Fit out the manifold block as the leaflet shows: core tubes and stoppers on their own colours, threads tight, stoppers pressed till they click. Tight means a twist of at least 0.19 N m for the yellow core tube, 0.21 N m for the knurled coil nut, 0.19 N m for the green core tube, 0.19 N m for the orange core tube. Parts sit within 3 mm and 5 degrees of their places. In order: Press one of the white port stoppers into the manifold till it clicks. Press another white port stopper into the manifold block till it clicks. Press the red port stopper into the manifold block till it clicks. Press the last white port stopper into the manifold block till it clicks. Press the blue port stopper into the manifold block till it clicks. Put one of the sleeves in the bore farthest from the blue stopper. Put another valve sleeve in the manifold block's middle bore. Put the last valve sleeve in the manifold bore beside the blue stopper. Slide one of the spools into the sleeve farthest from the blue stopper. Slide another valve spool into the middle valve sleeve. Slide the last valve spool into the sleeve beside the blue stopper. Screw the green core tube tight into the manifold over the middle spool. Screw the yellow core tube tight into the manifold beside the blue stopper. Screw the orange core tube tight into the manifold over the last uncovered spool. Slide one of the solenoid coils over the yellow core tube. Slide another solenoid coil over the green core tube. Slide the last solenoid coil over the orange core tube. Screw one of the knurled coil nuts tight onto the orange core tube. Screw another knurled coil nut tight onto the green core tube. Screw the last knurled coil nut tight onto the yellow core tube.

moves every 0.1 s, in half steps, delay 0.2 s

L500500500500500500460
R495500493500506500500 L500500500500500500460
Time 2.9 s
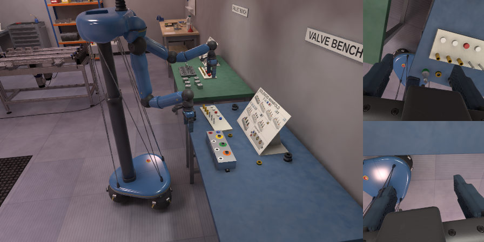C531 R507710574500600500529500404094e440676610 L556671708500600500529500404094e479633712

R486502484500514500500 L500500500500500500460
R470504468500530500500
R452504451500546500500 L498498500500500500460
R435502443500558500500 L498498500500500500470
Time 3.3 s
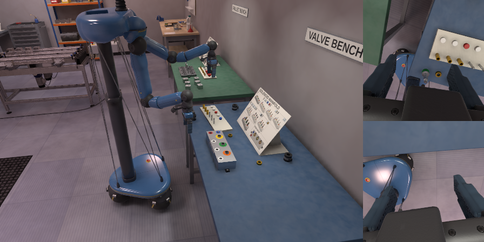C531 R505710572500600500521500402094e439676610 L556671708500600500529500404077e479633712

R421502441500566500500
R412502444500570500500
R410502450498570502500
R407502456498570502500
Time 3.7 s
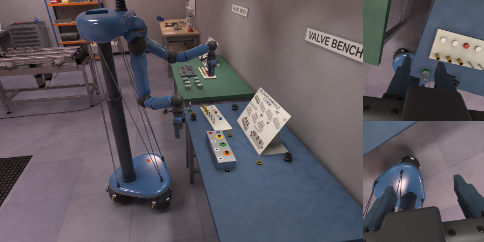C531 R490711559501600501475501403094e435676611 L556671708500600500529500404040e479633712

R405502457500572502500
R402502459500572502500
R404502459498570502500
R408500460498566502500
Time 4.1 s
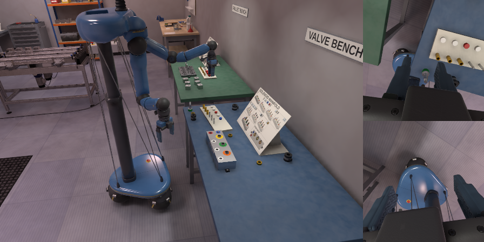C531 R469712550501600501429501430094e431676616 L556671708500600500529500404040e479633712

R418500463500562502500
R435500469500548502500
R457500476500532502500
R477500487500518502500
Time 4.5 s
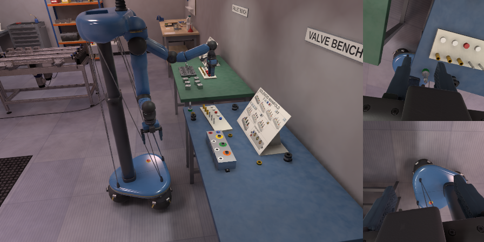C531 R450712542501600500404501472094e432676616 L556671708500600500529500404040e479633712

R493500495
hold
hold
hold
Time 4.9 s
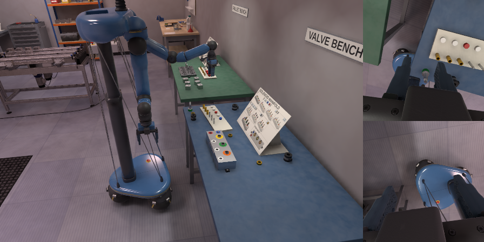C531 R446712539500600500401500483094e433676614 L556671708500600500529500404040e479633712

B501497497
B503490488
B506479477
B509469465
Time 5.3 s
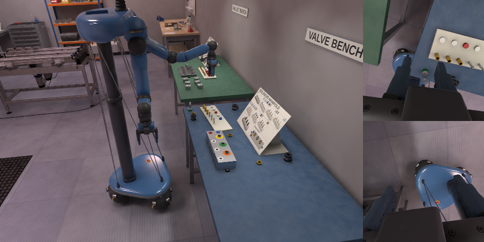C531 R445712538500600500401500483094e433676614 L557671706500600500528500404040e479633711

B511460455
B512452446
B513446439
B514441434
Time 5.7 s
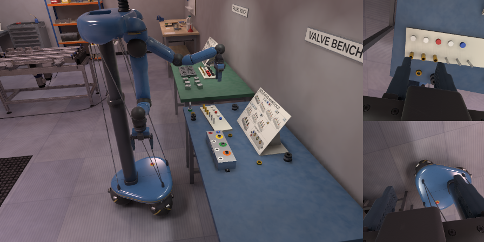C531 R439712521500600500400500495094e435676600 L569671674500600499517499401040e491633692

B515438430
B515437428
B514437428
B514438430
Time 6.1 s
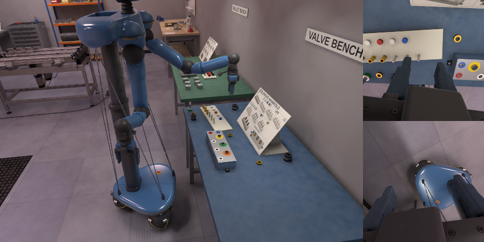C531 R423712491500600500401500516094e435676570 L582671614500600500496500400040e509633649

B514442435
B513449441
B512455448
B510464458
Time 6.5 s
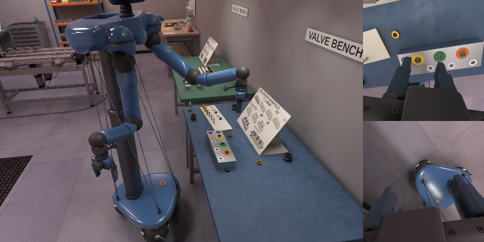C531 R400712464500600501407500536094e428676540 L581671552500600500475500403040e517633601

B508473469
B505483480
B502492491
hold
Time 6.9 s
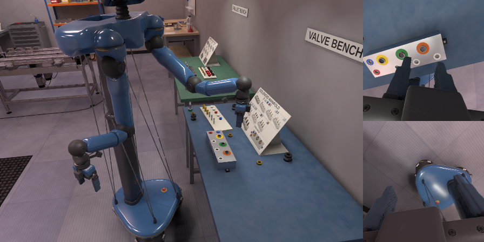C531 R384712452500600501412500547094e421676522 L575671518500600501464501407040e517633571

hold
hold
R500500500
hold
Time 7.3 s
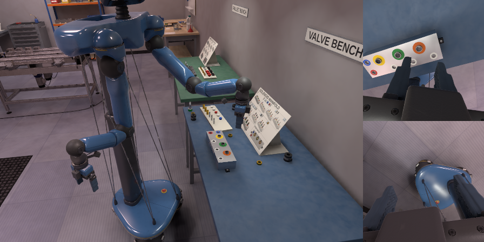C531 R383712453500600500412500547094e420676520 L574671517500600500463500407040e517633567

hold
hold
hold
hold
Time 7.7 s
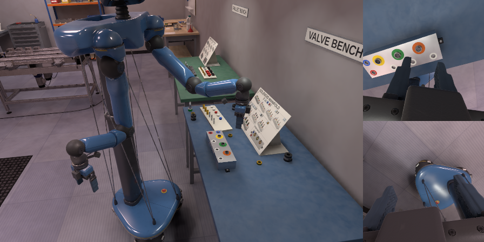C531 R383712452500600500412500547094e420676520 L574671516500600500463500407040e517633568

L498518516
L496540530
L495552552
L492556574
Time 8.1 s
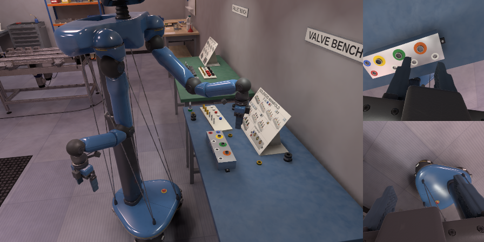C531 R383712453500600500412500547094e420676520 L574674519500600500463500407040e516634568

L490552591
L487544601
L487540603
L489542603
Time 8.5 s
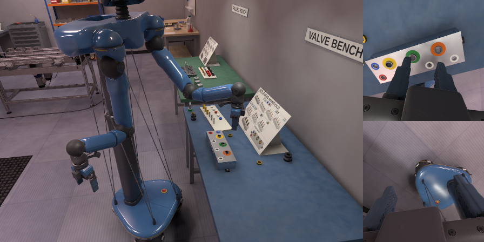C531 R384712452500600500412500547094e420676520 L572685536500600500463500407040e511648579

L489542601
L489540601
L489536601
L489534603
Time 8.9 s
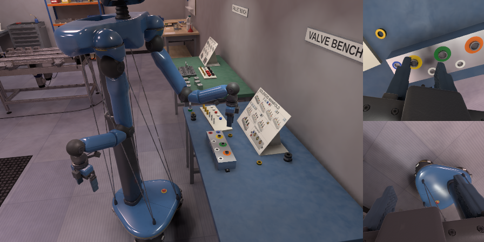C531 R383712453500600500412500547094e420676520 L570695559500600500463500407040e504660593

L489530603
L489526603
L489522603
L489520601
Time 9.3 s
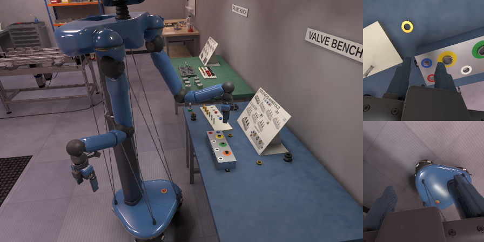C531 R383712453500600500412500547094e420676520 L568701579500600499463500407040e496667605

L489518601
L489518601
L489516603
L489514603
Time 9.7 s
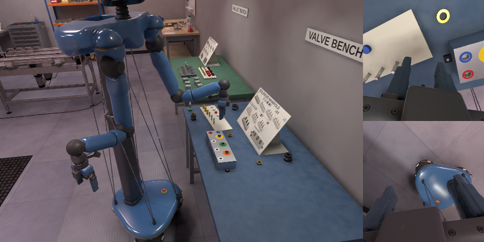C531 R383712452500600500412500547094e420676520 L565706604500600499463499407040e490670614

L489514601
L489516601
L489514601
L489514603
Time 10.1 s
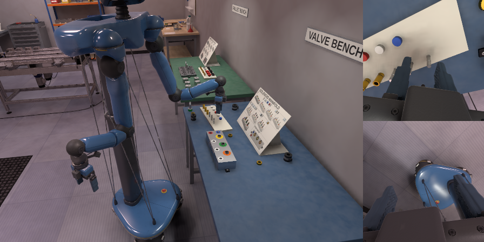C531 R383712453500600500412500547094e420676520 L563710627500600499463499407040e486672620

L491514604
L491514602
L491512602
L489514603
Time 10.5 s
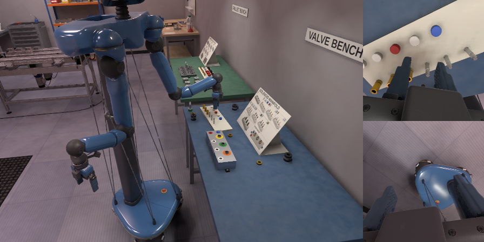C531 R383712453500600500412500547094e420676520 L560713650500600499463499407040e486672626

L489516601
L489516599
L490516593
L491518584
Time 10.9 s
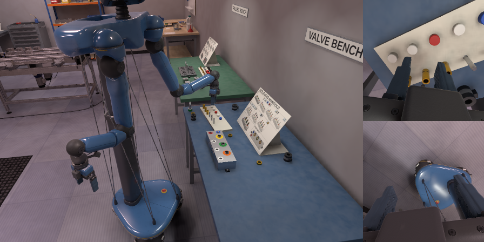C531 R383712453500600500412500547094e420676520 L558717673500600499463499407040e488670634

L494520560
L497522536
L498522516
L499520504
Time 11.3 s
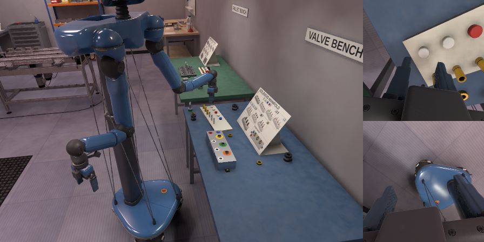C531 R383712453500600500412500547094e420676520 L556721689500600499463499407040e491667642

L500512500
hold
hold
L503506494
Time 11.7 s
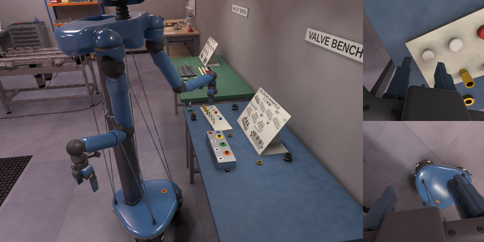C531 R383712452500600500412500547094e420676520 L556725690500600500463500407040e492666643

L506512489
L506512489
L506514489
L503520492
L500526498
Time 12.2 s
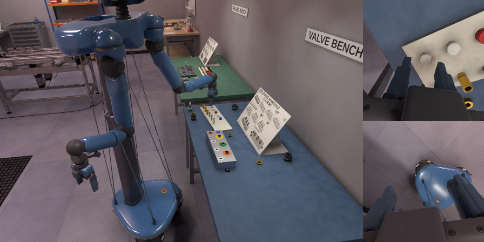C531 R383712453500600500412500547094e420676520 L557727688500600500463500407040e492666642

L500522500
L500514500
hold
hold
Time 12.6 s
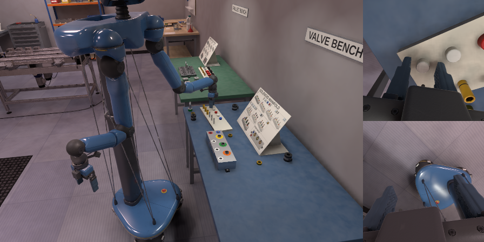C531 R383712453500600500412500547094e420676520 L557732687500600500463500407040e492666642

hold
hold
L500500500500500500460
hold
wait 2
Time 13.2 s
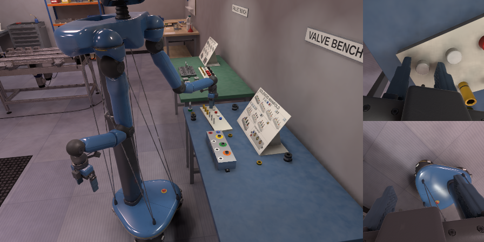C531 R383712453500600500412500547094e420676520 L557733687500600500463500407040e492666642

hold
hold
L500496500
L500482500
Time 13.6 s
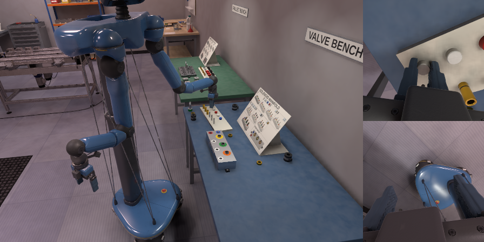C531 R383712453500600500412500547094e420676520 L557733687500600500463500407021e492666642

L500466500
L500456500
L500456500
L500472500
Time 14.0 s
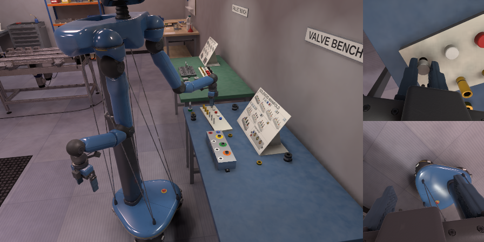C531 R383712453500600500412500547094e420676520 L557727687500600500463500407021e492667642

hold
hold
L500500500
L498498498
L498492488
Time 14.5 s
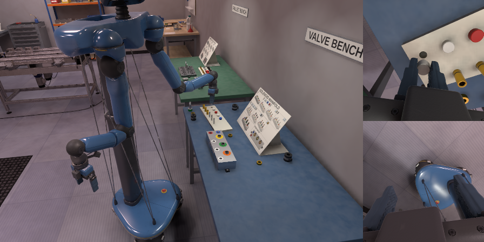C531 R383712453500600500412500547094e420676520 L557723687500600500463500407021e492666642

L497486473
L497482449
L495478429
L493476412
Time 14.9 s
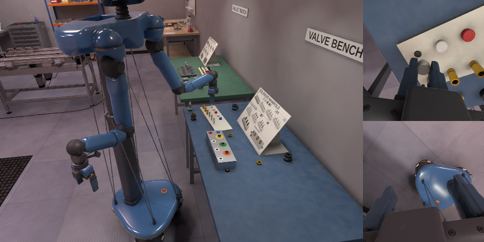C531 R383712453500600500412500547094e420676520 L557720683500600500463500407021e491667640

L492476404
L491476402
L491478402
L489482402
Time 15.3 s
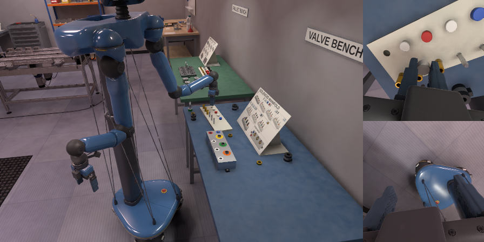C531 R383712452500600500412500547094e420676520 L556715663500600501463501407021e485671632

L488484404
L489488402
L489492402
L489496402
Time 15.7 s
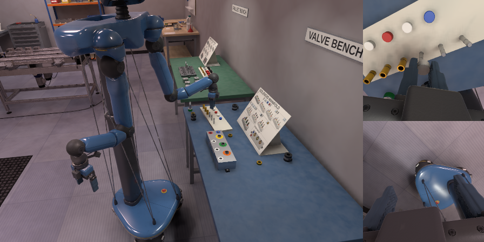C531 R383712453500600500412500547094e420676520 L553711642500600501463501407021e479674624

L491498402
L491498402
L491500402
L491502402
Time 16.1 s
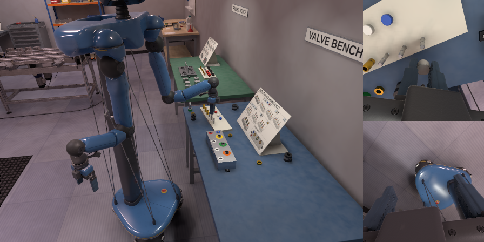C531 R383712452500600500412500547094e420676520 L550710620500600501463501407021e474675619

L491502400
L493502400
L495504400
L497506401
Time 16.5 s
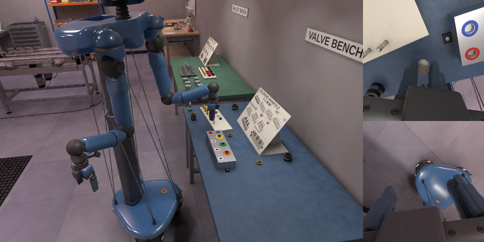C531 R383712453500600500412500547094e420676520 L548710598500600501463501407021e473675616

L497504401
L497506401
L499506401
L503508402
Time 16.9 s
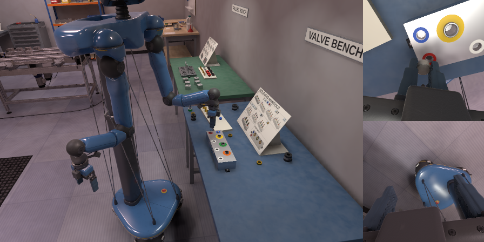C531 R383712453500600500412500547094e420676520 L547711577500600501463501407021e477674611

L505508400
L505510400
L507512402
L508512408
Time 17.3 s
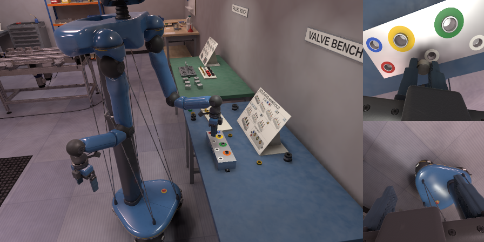C531 R383712453500600500412500547094e420676520 L547713555500600501463501407021e483671602

L508510420
L507508442
L505508464
L502504482
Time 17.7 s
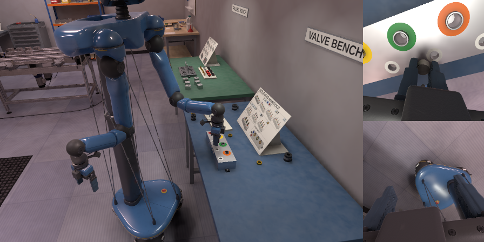C531 R383712452500600500412500547094e420676520 L548716536500600501463500407021e490666591

hold
hold
hold
L502506500
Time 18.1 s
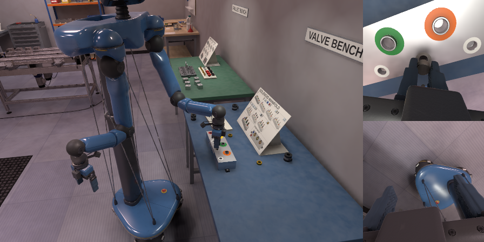C531 R383712453500600500412500547094e420676520 L549717532500600500463500407021e491664588

L502512500
L502514500
L500516500
L500518500
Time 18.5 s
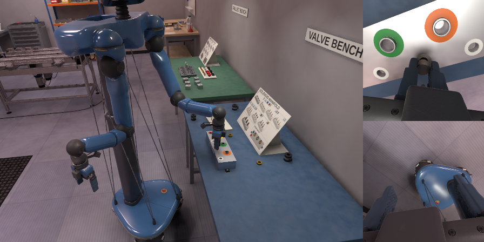C531 R383712452500600500412500547094e420676520 L549719532500600500463500407021e491664588

L500518500
L500514500
L502516502
hold
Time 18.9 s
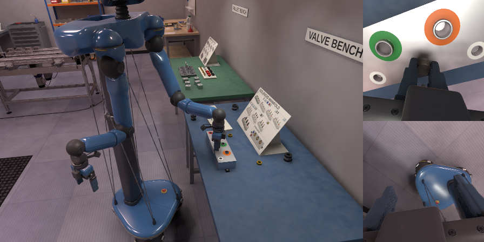C531 R383712453500600500412500547094e420676520 L549722532500600500463500407021e491664587

hold
L500510502
L500504502
L500502502
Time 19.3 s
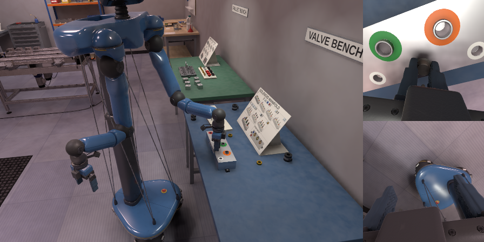C531 R383712453500600500412500547094e420676520 L549722532500600500463500407021e492664587

hold
hold
L500502500500500500519
hold
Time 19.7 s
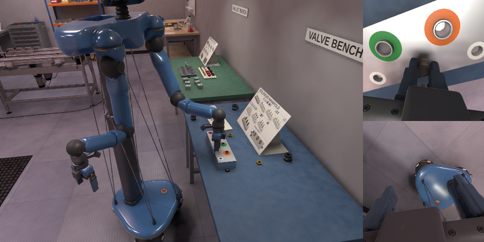C531 R383712452500600500412500547094e420676520 L549722532500600500463500407021e491664588

hold
hold
hold
hold
L500488502
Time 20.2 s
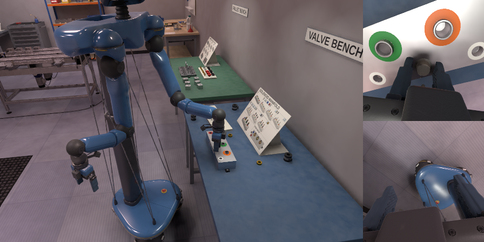C531 R383712453500600500412500547094e420676520 L549722532500600500463500407040e491664588

L500470502
L501458508
L502456518
L503462539
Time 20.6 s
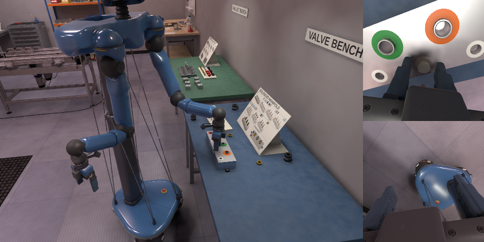C531 R383712452500600500412500547094e420676520 L549719533500600500463500407040e491664588

L504470561
L506478579
L506484592
L506490596
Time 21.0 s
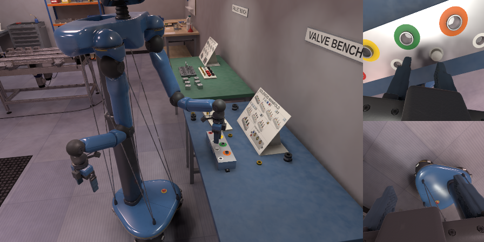C531 R383712452500600500412500547094e420676520 L550710541500600500463500407040e490666592

L508494598
L508496598
L508498596
L508500598
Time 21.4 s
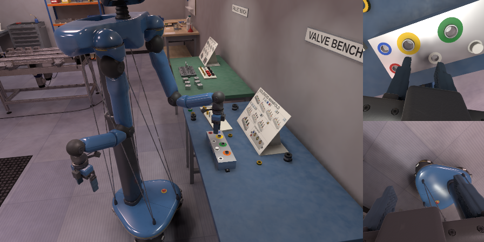C531 R383712453500600500412500547094e420676520 L551708562500600499463499407040e486670602

L508500598
L508502598
L508504598
L506504598
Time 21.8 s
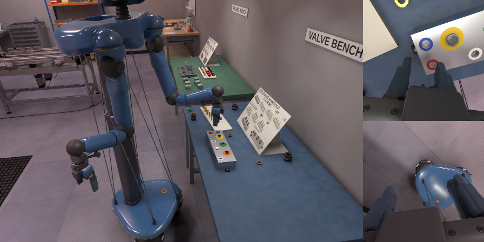C531 R383712452500600500412500547094e420676520 L553708583500600499463499407040e482673610

L506504596
L508506598
L508508598
L508508598
